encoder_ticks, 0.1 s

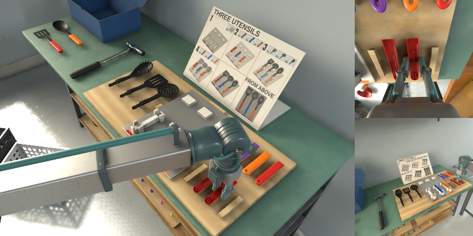R joints 24 92 207 160 0 -91 -24, 805 -339 43, 1 0 -100, 0 -100 0, 21. Torso joints 556. Base. Camera 433 -600 776, 44 54 -71, 77 -63 0
2324,3091,207,160,2050,1008,1771,21,556,0,0,2048

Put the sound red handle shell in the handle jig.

2319,3116,207,160,2048,980,1777,0,556,0,0,2048
